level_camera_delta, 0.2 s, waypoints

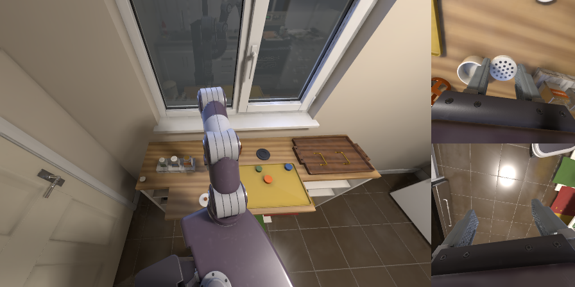R 472 681 -415, 0 100 0, -40 0 92, 94. L -18 784 434, 0 100 1, -99 0 -11, 44. Base. Head 67 52. Camera 1764, 0 78 62, 100 0 0

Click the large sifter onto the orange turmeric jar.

R501500500500500500500 L442487525499501500490 B500500499 E499500
